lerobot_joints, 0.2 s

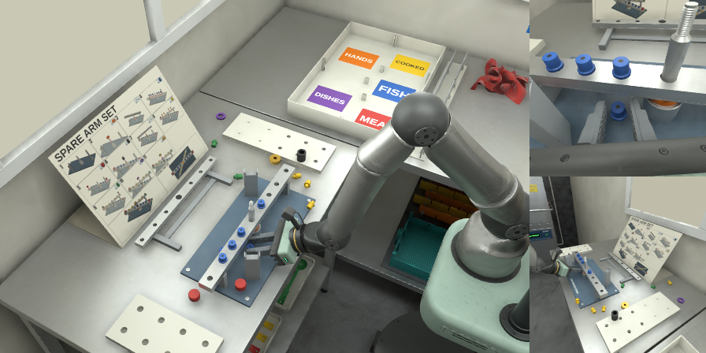R joints -30 38 1 129 18 -47 -5, 558 244 31, 84 23 -50, 26 -97 -1, 28. Torso joints 483. Camera 180 891 1089, 32 -60 -73, -88 -48 0
{"j1.pos": -29.8, "j2.pos": 37.7, "j3.pos": 0.5, "j4.pos": 128.7, "j5.pos": 18.1, "j6.pos": -47.1, "j7.pos": -4.8, "grip.pos": 26, "t1.pos": 483.5}

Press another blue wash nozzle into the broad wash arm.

{"j1.pos": -29.6, "j2.pos": 38.4, "j3.pos": 0.5, "j4.pos": 127.8, "j5.pos": 17.9, "j6.pos": -46.9, "j7.pos": -4.8, "grip.pos": 26, "t1.pos": 483.5}
